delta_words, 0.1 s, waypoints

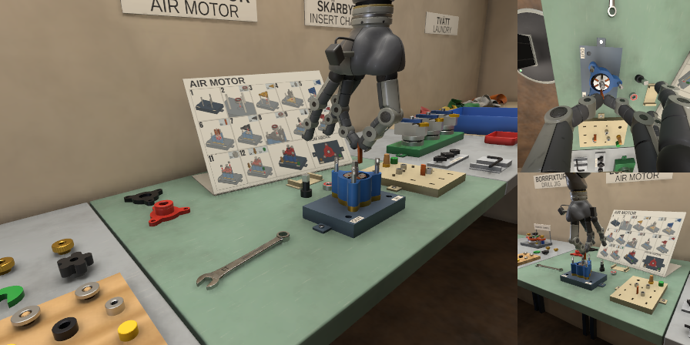R 171 108 543, -5 100 7, -62 -9 78, 0, tips 0 -13 175, 30 95 176, 0 9 178, -30 94 177. Base. Camera 250, -2 28 96, 100 7 0

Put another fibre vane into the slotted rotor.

R right 1 down 11 away 1 tipaway 0t500512495i500500500m500480490r500501499
